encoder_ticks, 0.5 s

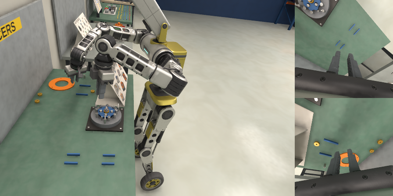R joints 100 1 -109 65 -88 90 -53, 531 -40 176, 14 -32 -94, 91 42 -1, 20. L joints 122 67 -97 94 -80 107 -139, 431 384 353, 12 3 -99, -24 97 0, 20. Torso joints 475. Base. Camera 511 1076 824, -32 -76 -56, -94 31 12
3188,2061,811,2782,1041,3077,1441,20,3440,2810,945,3113,1134,3262,463,20,475,0,0,2048

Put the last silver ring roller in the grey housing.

3203,2267,781,2884,999,3032,1357,20,3440,2810,945,3113,1134,3263,463,20,475,0,0,2048
